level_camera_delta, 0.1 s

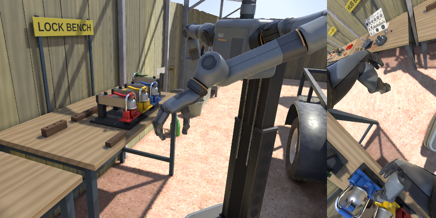R 86 466 1638, -97 6 25, 7 100 6, 60, tips 17 8 124, 27 84 125, 6 85 125, -16 85 121. L 38 296 658, 0 100 0, 97 0 26, 59, tips 17 -9 124, 27 -84 125, 6 -85 125, -16 -85 121. Base. Camera 1437, 1 33 95, 100 -3 0

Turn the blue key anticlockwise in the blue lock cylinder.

done
